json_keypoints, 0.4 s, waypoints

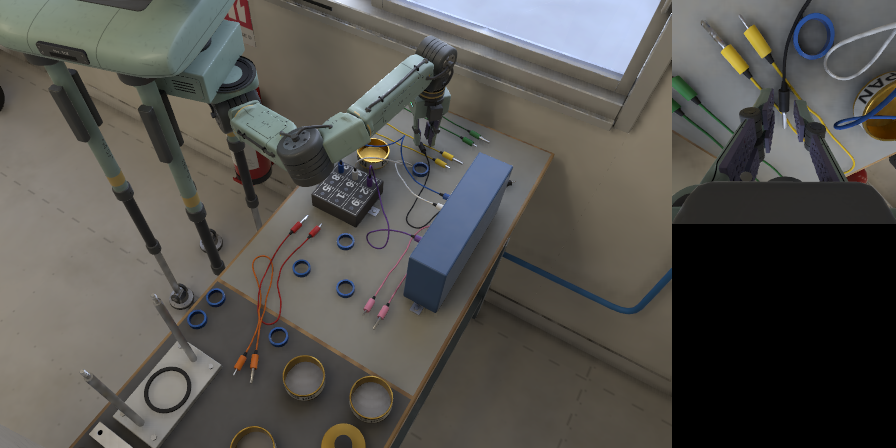R 690 90 946, 0 0 -100, -84 -55 0, 21. Base. Camera 808 -895 1963, -20 54 -82, 95 31 -3
{"arm": {"points": [690.3, 90.3, 1066.1, 707.3, 101.3, 946.0, 672.7, 78.6, 946.2]}, "base": [0.0, 0.0, 0.000]}

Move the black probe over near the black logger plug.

{"arm": {"points": [689.8, 90.3, 1041.5, 707.2, 101.3, 921.4, 672.5, 78.6, 921.5]}, "base": [0.2, -0.1, 0.000]}
